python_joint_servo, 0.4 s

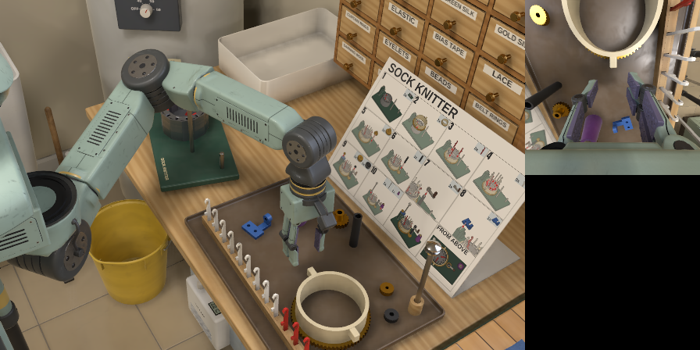R joints -42 109 80 109 67 89 23, 656 -144 84, -1 -7 -100, -100 5 0, 48. Torso joints 557. Base. Camera 195 -811 1016, 35 64 -68, 88 -47 2
arm.servo_j([-0.725, 1.901, 1.394, 1.902, 1.172, 1.559, 0.406])
arm.gripper.move(0.048)
torso.move(0.557)
base.move(0.000, 0.000, 0.000)

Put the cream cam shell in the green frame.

arm.servo_j([-0.669, 1.911, 1.407, 1.887, 1.170, 1.549, 0.359])
